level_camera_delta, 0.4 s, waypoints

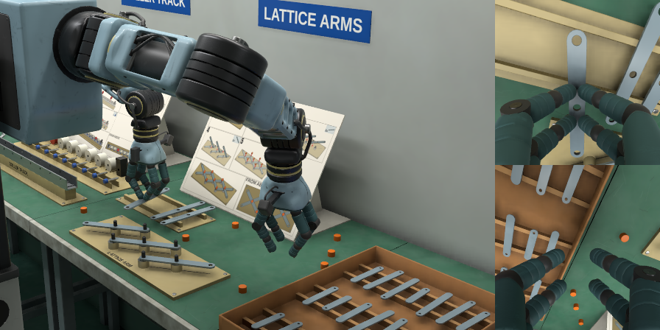R 73 531 1141, 6 99 13, -90 -1 44, 24, tips 18 -20 131, 19 20 131, -19 20 131, -19 -20 131. L -231 605 1572, 0 100 1, 83 0 -55, 1, tips 19 8 129, 19 -9 129, -19 -9 129, -19 8 129. Base. Camera 662, 0 32 95, 100 -1 0

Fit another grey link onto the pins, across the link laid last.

R500500500500500500501t500500500i500500500m500500500r500500500 L472489439499461500499t500484491i500525485m500525484r500476485 B500500500
